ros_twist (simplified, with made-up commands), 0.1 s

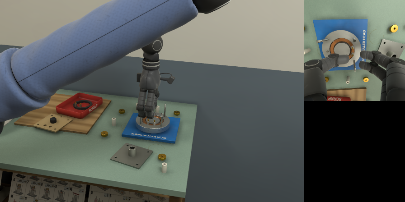R 394 -694 86, -5 0 -100, -90 43 4, 24, tips 0 -24 159, 15 23 160, -15 23 160. Base. Camera -600 -508 620, 89 -17 -43, -17 -98 4

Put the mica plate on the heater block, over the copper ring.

twist: {linear: {x: 0.047, y: 0.149, z: 0.007}, angular: {x: 0.02, y: 0.03, z: -0.81}}
gripper: {position: 0.027}
thumb: {thumb_x: 0.000, thumb_y: 0.000, thumb_z: 0.000}
index: {index_x: 0.000, index_y: 0.000, index_z: 0.000}
middle: {middle_x: 0.000, middle_y: 0.000, middle_z: 0.000}
cmd_vel: {linear: {x: 0.000, y: 0.000}, angular: {z: 0.00}}
